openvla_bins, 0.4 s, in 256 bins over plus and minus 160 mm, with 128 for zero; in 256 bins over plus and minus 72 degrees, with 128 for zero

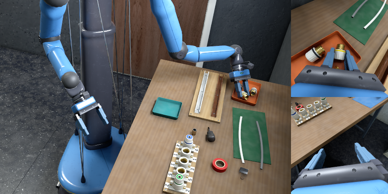R -208 127 1535, 47 88 0, -70 38 -60, 94. L 503 -14 1886, 19 98 -4, -93 17 -32, 33. Base. Camera 1959, 8 -77 -63

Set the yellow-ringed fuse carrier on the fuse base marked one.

128 128 128 128 128 128 255 128 127 126 128 128 128 0 128 128 128
